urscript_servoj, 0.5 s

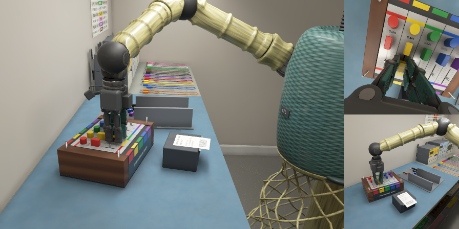R joints 116 11 62 85 -61 -72 82, 778 105 118, 0 0 -100, -33 -94 0, 21. Torso joints 573. Base. Camera 708 902 511, -11 -92 -38, -99 10 4
servoj([2.0289, 0.1971, 1.0799, 1.4908, -1.0614, -1.2546, 1.4336])
rq_move(207)
set_torso([0.573])
set_base([0.000, 0.000, 0.0000])

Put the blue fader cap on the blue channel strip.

servoj([2.0630, 0.2430, 1.0974, 1.5056, -1.0438, -1.2969, 1.3782])
rq_move(206)
set_torso([0.572])
set_base([0.000, 0.000, -0.0003])
